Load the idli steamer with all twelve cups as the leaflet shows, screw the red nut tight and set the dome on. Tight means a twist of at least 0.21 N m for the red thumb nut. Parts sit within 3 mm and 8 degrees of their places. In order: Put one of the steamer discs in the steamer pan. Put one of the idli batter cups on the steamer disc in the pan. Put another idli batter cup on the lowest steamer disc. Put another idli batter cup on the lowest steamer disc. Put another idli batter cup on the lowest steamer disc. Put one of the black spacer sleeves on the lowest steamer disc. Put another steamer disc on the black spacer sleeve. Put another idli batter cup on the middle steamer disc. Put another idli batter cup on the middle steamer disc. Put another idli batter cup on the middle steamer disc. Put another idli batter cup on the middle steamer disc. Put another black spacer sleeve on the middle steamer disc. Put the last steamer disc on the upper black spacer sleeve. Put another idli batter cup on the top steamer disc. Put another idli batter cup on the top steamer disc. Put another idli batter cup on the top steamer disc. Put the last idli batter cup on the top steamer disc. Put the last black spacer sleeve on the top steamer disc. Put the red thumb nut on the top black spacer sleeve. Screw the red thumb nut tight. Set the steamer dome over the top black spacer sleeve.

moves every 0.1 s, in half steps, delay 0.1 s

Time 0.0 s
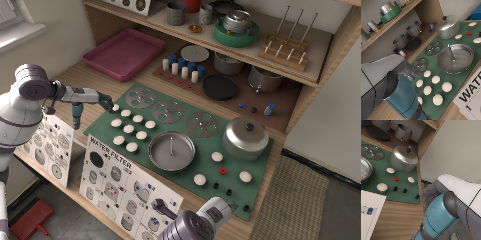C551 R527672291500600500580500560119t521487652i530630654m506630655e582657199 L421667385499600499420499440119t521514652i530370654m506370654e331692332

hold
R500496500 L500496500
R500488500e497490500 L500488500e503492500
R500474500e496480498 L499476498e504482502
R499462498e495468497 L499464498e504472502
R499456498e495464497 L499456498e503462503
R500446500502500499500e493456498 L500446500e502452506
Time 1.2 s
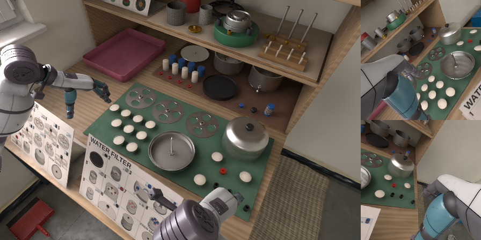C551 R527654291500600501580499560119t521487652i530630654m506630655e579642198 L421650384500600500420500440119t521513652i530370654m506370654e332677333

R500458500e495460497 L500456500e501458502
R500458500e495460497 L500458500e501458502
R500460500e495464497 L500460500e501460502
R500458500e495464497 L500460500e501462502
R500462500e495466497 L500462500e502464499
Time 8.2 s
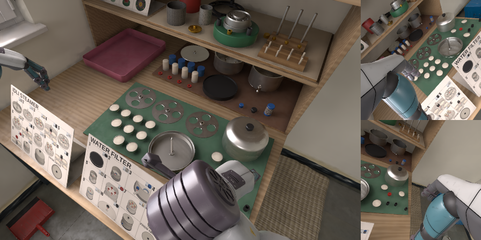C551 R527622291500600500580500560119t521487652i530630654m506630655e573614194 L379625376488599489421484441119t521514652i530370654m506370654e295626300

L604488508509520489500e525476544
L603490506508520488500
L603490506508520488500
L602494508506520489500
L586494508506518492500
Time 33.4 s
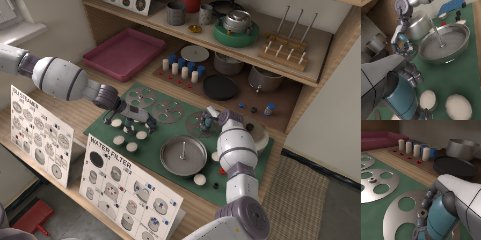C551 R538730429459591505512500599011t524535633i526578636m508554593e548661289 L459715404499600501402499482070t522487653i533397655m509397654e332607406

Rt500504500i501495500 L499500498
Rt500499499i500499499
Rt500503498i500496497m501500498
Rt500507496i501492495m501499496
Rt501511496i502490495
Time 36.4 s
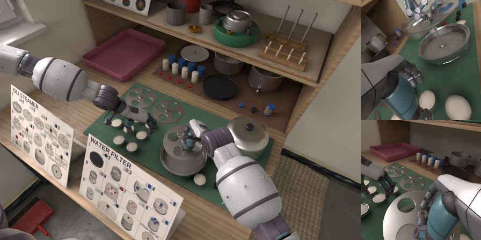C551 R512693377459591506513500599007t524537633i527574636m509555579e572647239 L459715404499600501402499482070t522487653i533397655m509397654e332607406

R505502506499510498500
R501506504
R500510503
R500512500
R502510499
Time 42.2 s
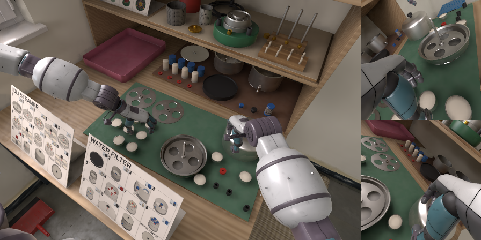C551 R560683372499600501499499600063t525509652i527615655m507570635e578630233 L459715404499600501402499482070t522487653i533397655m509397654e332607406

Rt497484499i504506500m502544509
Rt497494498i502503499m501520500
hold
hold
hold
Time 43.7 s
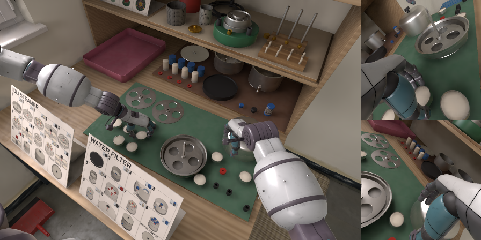C551 R560689372500600500499500600075t522511653i534607655m509607655e577632233 L459723404499600501402499481050t521479654i533408655m509408655e334613406

Rt500499500i500499500m500500499 Lt500501500i500505500m500501500
Rt500504500i500498500m500499500 Lt500497499i500501499m500501499
Rt499500500 L500500500t500490498i500502499m500503498
Rt500502500 Lt501484497i500504499m500506498
Rt500507500i500495500m500496500 L500496500t501485498i499506500m500507499
Rt500501500i500499500m500499500 L500486500i499507499
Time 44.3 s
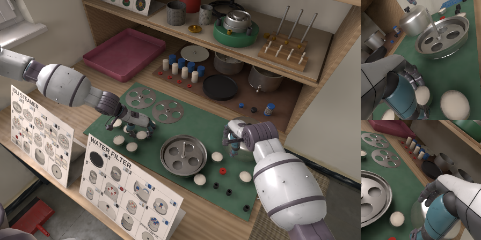C551 R560690372500600500499500600071t521513653i534604655m509604654e577632233 L459723404499600501402499481047t521477653i534410654m509409654e334613406

Rt500498500 L504470499m500508498e498480501
Rt500496500 L524450488500490500500e505486503
L546438474500480500500e522496507
L571448457500474500500e550516515
L589466450500472500500e579526522
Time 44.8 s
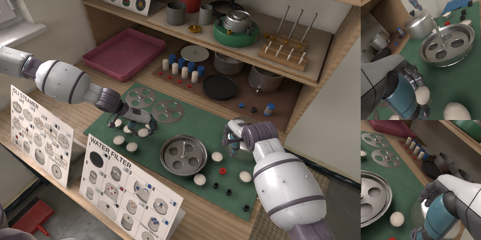C551 R560689372500600500499500600069t521513653i534603655m509603654e577632233 L463714402499600501403500474046t521477653i533411654m509410654e335610406

L598482445500470500500e602534523
L600484448502470499500e612534520
L599492447502470499500e621538515
L595498448500472500500e623540508
L577510455500476500500e603538501
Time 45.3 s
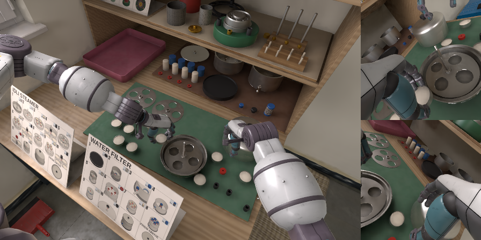C551 R560690372500600500499500600069t521513653i534603655m509603654e577632233 L490708388499600500415499448046t522477653i534411654m509410654e366620412

L555518469502482499500e575534496
L527516485502490499500
hold
L500500500
hold
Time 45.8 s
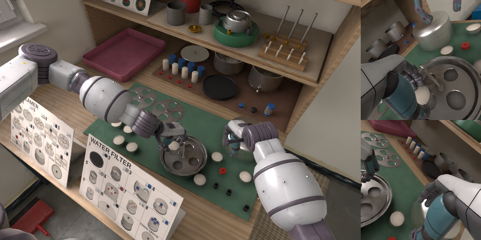C551 R560690372500600500499500600069t521513653i534603655m509603654e577632233 L500711382499600500421499439046t522477653i534411654m509410654e376625411

hold
hold
hold
R500500500
hold
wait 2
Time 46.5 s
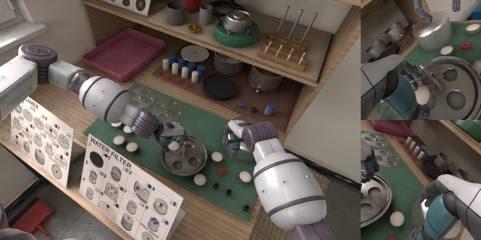C551 R560690372500600500499500600069t521513653i534603655m509603654e577632233 L500711382499600501421500439046t522477653i534411654m509410654e376625411

L501522502
L501544504501498502500
L501548504
L503532503500500500500e507512496
L499518498
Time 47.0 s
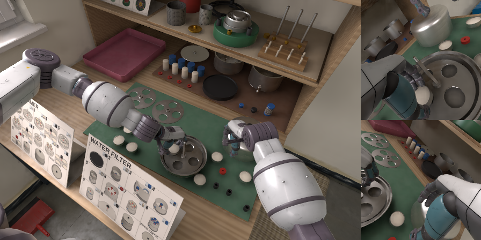C551 R560690372500600500499500600069t521513653i534603655m509603654e577632233 L500718383499600501421499438046t522477653i534411654m509410654e377629410

L496510495
L497506497
L500504500
hold
L501500502
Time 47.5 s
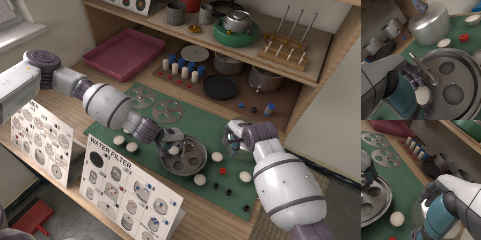C551 R560690372500600500499500600069t521513653i534603655m509603654e577632233 L500721382499600501421499438046t522477653i534411654m509410654e378630410

hold
hold
hold
R495518504 L500502500t500489499i500505500m500505499
R488538508 Lt500496500i500502500m500502500
R479560513 Lt500501500i500499500m500499500
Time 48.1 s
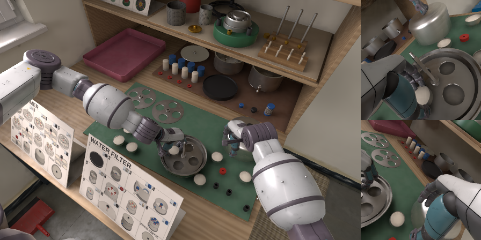C551 R560692372500600500499500600069t521513653i534603655m509603654e577633233 L500721382499600501421499438047t521477653i534410655m509410654e378630410

R476568515 L500500500
R475576517 Lt500501500i500499500m500499500
R475574517500500500500e488530523 L500498500i500499500m500499500
R478564514 L500484500t500503500i500497500m500497500
R484546512 L497468503t500506500i500492500m500493500
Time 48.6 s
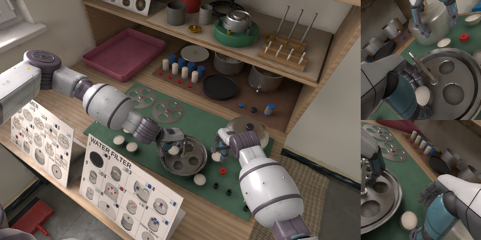C551 R553710376500600499499501600069t521513653i534603655m509603654e574641238 L500721382499600501421499438051t521479654i534409655m509408655e378630410

R490526506 L484454519500506500500t500509500i500490500m500490500
R496508501 L469450537500512500500t500506500i500491500e451452510
L455460558500514500500m500495500e431448509
L444480569500516500500e420456502
L439494576498516501500
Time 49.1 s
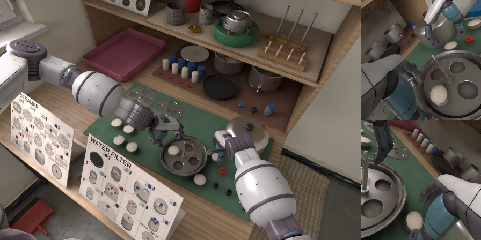C551 R552715377500600500499500600069t521513653i534603655m509603654e573644240 L493711391499600501417500445069t521487653i534397655m509397655e368622412

L439498579498516501500
L439502579500516500500e427468492
L440502578500516500500
L442504576500516500500
L443512572500516500500
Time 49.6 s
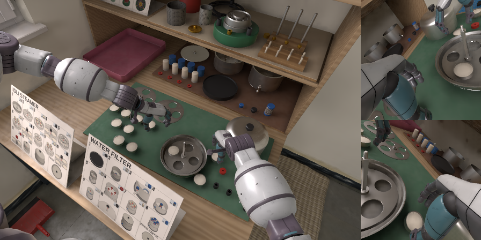C551 R552714377500600500499500600069t521513653i534603655m509603654e573644240 L477711411499600501409499458070t521487653i534397655m509397655e349613410

L453522559500514500500e468482493
L469526540499510498500
L486518520
hold
hold
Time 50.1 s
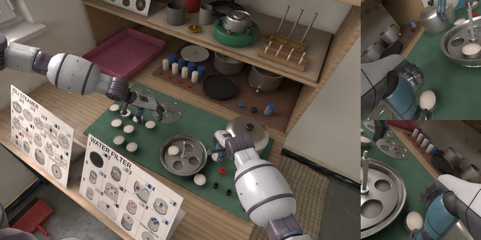C551 R552715377500600500499500600069t521513653i534603655m509603654e573644240 L468715422500600501406500467070t521487653i534397655m509397655e341610408

hold
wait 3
R498500501
hold
hold
hold
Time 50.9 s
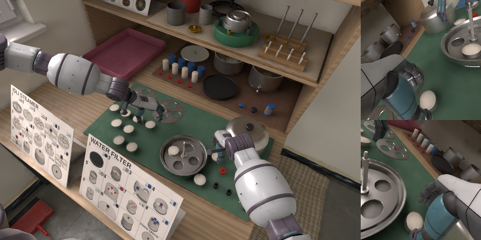C551 R552715377500600500499500600069t521513653i534603655m509603654e573644240 L468715422499600501406500466070t521487653i534397655m509397655e341610408

R502522496t500503500i500497500m500497500
R503542495t500505500i500495500m500495500
R503544495500502500500m500495500
R502528499t500504500i500495500m500495500
Rt500504500i500495500m500495500
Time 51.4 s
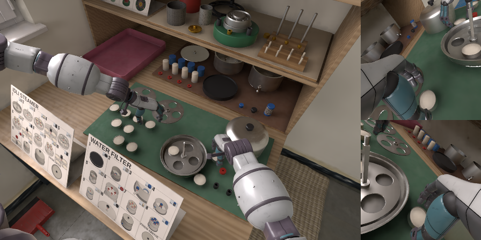C551 R552721376500600500500500600061t521517653i534598655m509598655e572647239 L468715422499600501406500466070t521487653i534397655m509397655e341610408

R498504501t500504500i500495500m500495500
Rt500504500i500494500m500495500
Rt500504500i500494500m500495500
Rt500499500i500494500m500495500
Ri500498500m500499500
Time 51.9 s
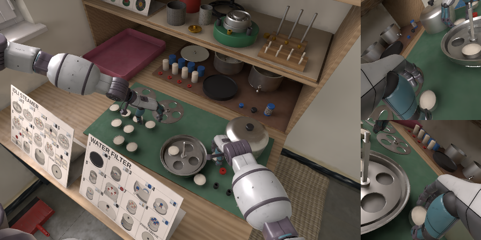C551 R552722377500600500500500600049t522522654i534590655m509591655e572648240 L468715422499600501406500466070t521487653i534397655m509397655e341610408

Rt500506499i500498499m500498499
Rt501513498i499497499m500497499
Rt501517497i499494498m500495498
R500498500i499493499
R500486500i499492499m500493498
R496470498t501514498
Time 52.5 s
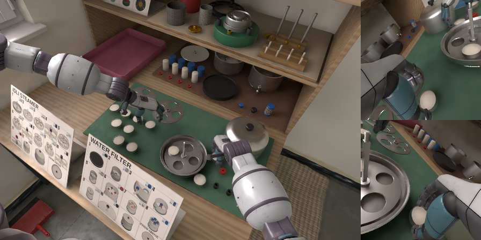C551 R552723377500600500500500600046t522524653i534590654m509590654e572648239 L468715422499600501406500466070t521487653i534397655m509397655e341610408

R480444496500502500500e510476494
R460426490500506500500e510474494
R433426484500510500500e506484495
R412444481500512500500e500498500
R400472478498512501500
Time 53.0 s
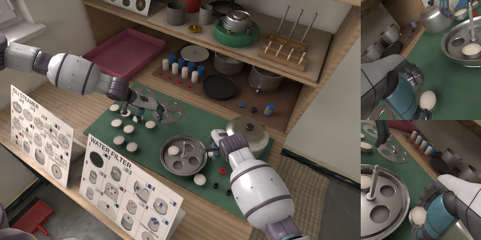C551 R542707374500600501505499600046t522523653i534589655m509590654e573644238 L468715422500600501406500466070t521487653i534397655m509397655e341610408

R404492480498510501500
R433522486498510501500
R465540493500508500500
R487534498
hold
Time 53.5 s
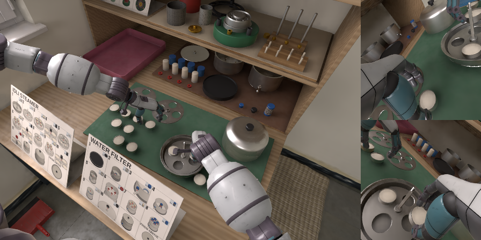C551 R524710371500600500514500599046t522523653i534589655m509590654e570651240 L468715422499600501406500466070t521487653i534397655m509397655e341610408

hold
hold
R497522500
R497542500
R497546500
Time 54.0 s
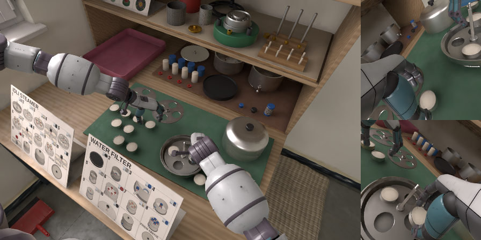C551 R524713371500600500513500599046t522523653i534589655m509590654e569653239 L468715422500600501406500466070t521487653i534397655m509397655e341610408

R498530501500500500500e497506503
R497518500
R500512500
R500506500
hold
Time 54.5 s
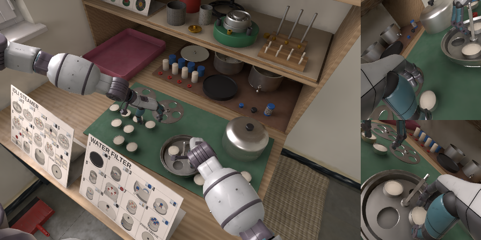C551 R524720371500600500514500599046t522523653i534589655m509590654e569654240 L468715422499600501406500466070t521487653i534397655m509397655e341610408

hold
hold
R500502500t500507499i500496499m500496499 L499522498500502503500t500495500i500503500m500504500
Rt500501500i500499500m500499500 L499542498t500494500i500505500m500505500
Rt500499500i500501500m500501500 L500544497m500505500
L503528500t500496500i500505500m500505500
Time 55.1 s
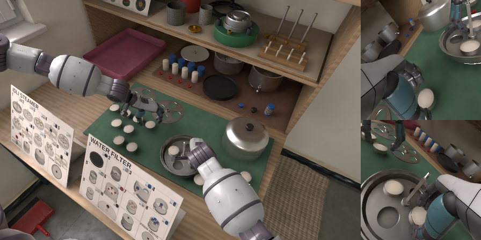C551 R524720371500600500513500599048t521522653i534590655m509590654e569654240 L468721422498600501406498467062t521483654i534401655m509401655e343613409

Rt500499500i500501500m500501500 L500512500t500496500i500505500m500505500
R499496498i500502500m500502500 Li500505500m500505500
R499482498t500495500i500506500m500506500 Lt500496500i500505500m500505500
R505464496t500493500i500509500m500508500 Lt500496500i500506500m500505500
R526454478500494500500t500495500i500507500m500506500 Lt500496500i500506500m500502500
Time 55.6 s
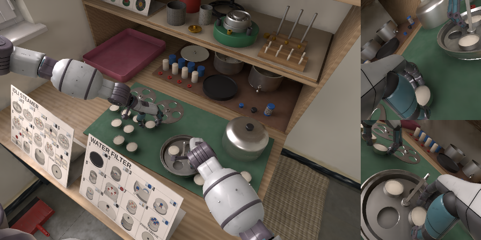C551 R524718370500600500513500599055t521519653i534594655m509595654e569653239 L468723422498600501406499467050t521478654i534408655m509408655e343614409

R549454453500488500500t500499500 Lt500499500i500501500
R569468430498486501500 Lt500494499i499502499m500503499
R578484419498486501500e520436406 Lt501488498i499504499m500506498
R583496418498486501500e514436403 Lt501485498i499507499m500507498
R584500420500484500500e509438406 L501498502t501486498
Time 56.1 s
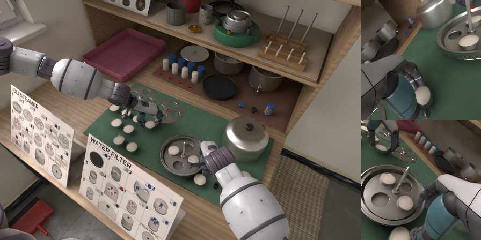C551 R536710358500600500504500600063t521516653i534600655m509599654e574642224 L468723422498600501406499467048t521477653i534409655m509409655e343614409

R583502418498484501500 L501488502t501485498i499508499m500508498
R583502418498486501500 L503474497
R583504418500486503500 L518452487500510500500e510466505
R583508418498486501500 L533444474500522500500e528452511
R584510420498484501500 L558450460500530500500e550454515
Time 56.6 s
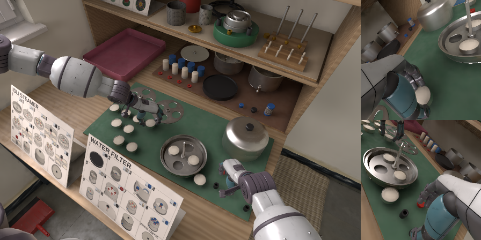C551 R560710335500600500489500599063t521516653i534600655m509599654e574625198 L470716420499600501404499472047t521477654i534410655m509409654e345608410

R580518424498486501500 L570472450498534501500e570466517
R566522438501488502500 L579482445498534501500e582474516
R546526458500490500500 L579486445498534501500e585478514
R523518478 L579488445500536500500e586486511
R508506493 L578490444500536500500e585494506
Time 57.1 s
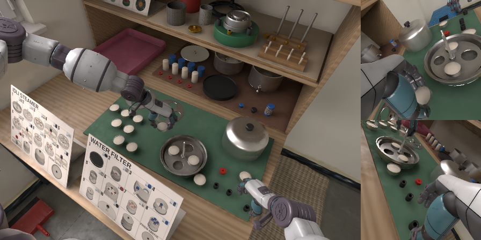C551 R576714320500600500479500598063t521516653i534600655m509599654e572620190 L487710408498600501400498498047t521477654i534410655m509409654e361602413

L578492444500534500500e584504502
L578494444500534500500e581514499
L579498445499534498500e581526496
L577506445497534500500e577536495
L563512457499528498500
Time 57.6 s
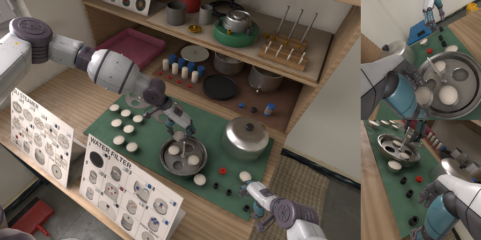C551 R576715319500600500478500598063t521516653i534600655m509599654e571620189 L510708392499600501405499532047t521477654i534410655m509409654e387606413

L542520469500522500500
L520512486
hold
L498500501
hold
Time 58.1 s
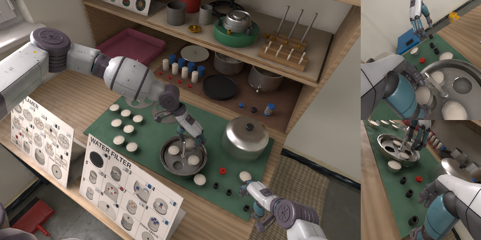C551 R577715319500600500478500598063t521516653i534600655m509599654e572620189 L517711387499600501410498544047t521477654i534410655m509409654e393611412

hold
hold
Rt500505500i500496500m500497500 L501522504499502498500
Rt500508500i500493500m500493500 L501544507
Rt500511500i500490500m500490500 L500548506499500498500e506530495
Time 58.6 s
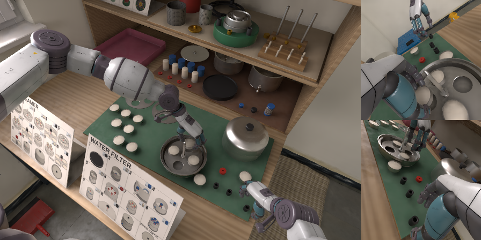C551 R577715319500600500478500598059t521518653i534598655m509598654e572620189 L517714388500600501411499545047t521477654i534410655m509409654e393612412

Rt500504500i500494500m500495500 L503532503
Rt500503500i500494500m500495500 L501518502
Rt500502500m500497500 L499516498
Rt500503500m500497500
Ri500498500 L500502500
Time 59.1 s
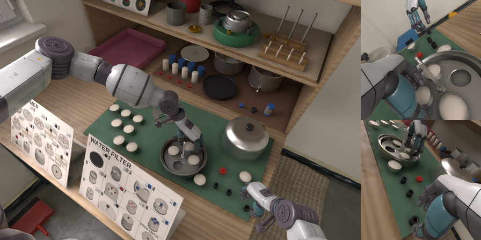C551 R576715319500600500478500598041t521527653i534587655m509588654e571620190 L518721388500600501411500545047t521477654i534410655m509409654e394618411

Rt500501500i500500499
Rt500501500
Ri500501500 Lt501489498i500506499m499506499
L500502500t500496500i500502500m500502500
L500504500t500501500i500499500m500499500
hold
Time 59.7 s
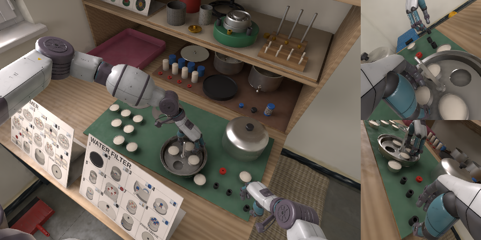C551 R576715319500600500478500598039t521528653i534588655m509588654e571620190 L518721388500600501411500545047t521477654i534410655m509409655e394618411

Li500499500
Lt500501500i500499500m500499500
L500498500t500503500i500497500m500497500
L500482500t500507500i499492500m500493500
L499464496500498500500t500509500i500489500m500491500
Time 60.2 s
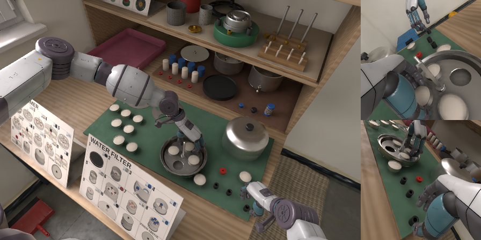C551 R576715319500600500478500598039t521528653i534588655m509588654e571620190 L517721388500600501411500545053t521480654i534407655m509406655e394618411

L495450475500488500500m500492500e497442508
L490448451500478500500t500503500
L488462434500472500500e501436504
L489482425498472501500e493492501
L489500423498474501500e482552500
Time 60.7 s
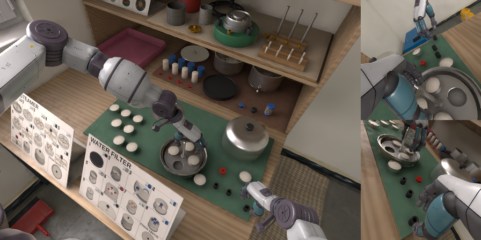C551 R577715319500600500478500598039t521528653i534588655m509588654e572620189 L516710378500600501405500530070t521487654i534397655m509397655e393605412

L506500418500470500500e495576494
L525500410500464500500e524580488
L551498406500462500500e558574479
L565508410500462500500e580574471
L563518432502468499500e576564469
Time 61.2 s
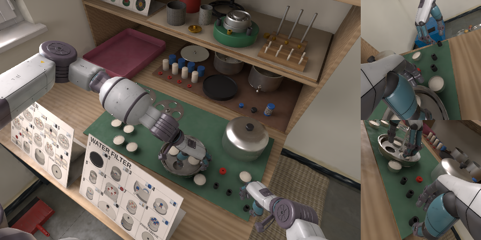C551 R576715319500600499478501598039t521528653i534588655m509588654e572620190 L521711356499600500400499501070t521487654i534397655m509397655e396621410

L543530455502474499500e555556472
L521528479502484499500e530538482
hold
hold
hold
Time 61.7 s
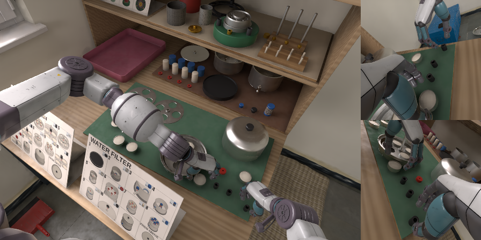C551 R576715319500600500478500598039t521528653i534588655m509588654e572620190 L529715348499600501401499484070t521487654i534397655m509397655e409632404

hold
hold
hold
L500502500
hold
hold
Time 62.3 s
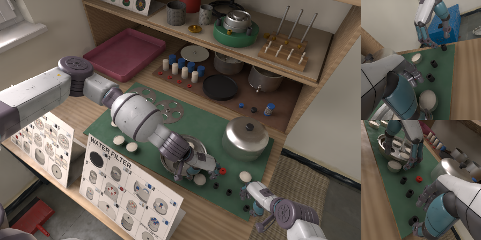C551 R576715319500600500478500598039t521528653i534588655m509588654e571620189 L529715347499600501401499485070t521487654i534397655m509397655e409633404

hold
L500522497t500497500i500502500m500503500
L500542497t500495500i500505500m500505500
L499544498t500495500m500505500
L501526502t500496500i500505500m500506500
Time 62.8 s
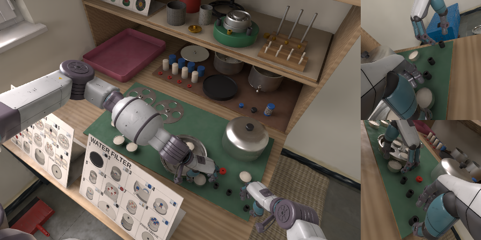C551 R576715319500600500478500598039t521528653i534588655m509588654e571620189 L529721347499600501401499485064t521484654i534400655m509400655e409636403

L500512500t500496500i500505500m500506500
L500504500t500496500i500506500m500506500
Lt500496500i500506500m500506500
Lt500496500i500506500m500506500
Lt500495500i500506500m500506500
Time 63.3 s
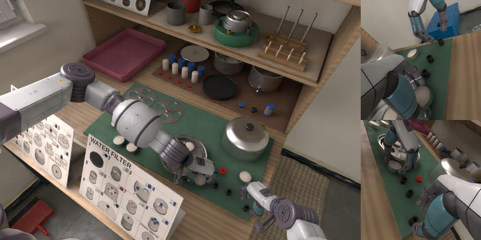C551 R576715319500600500478500598039t521528653i534588655m509588654e571620189 L529723347499600501401499485050t521479654i534408655m509409655e409638403

Lt500500499i500506500m500501500
Lt500497499i500502499m500502499
Lt500491498i499503499m500504498
Lt501484498i499505499m500507498
Lt501483498i499506499m500507498
L502498496i499507499m499508498
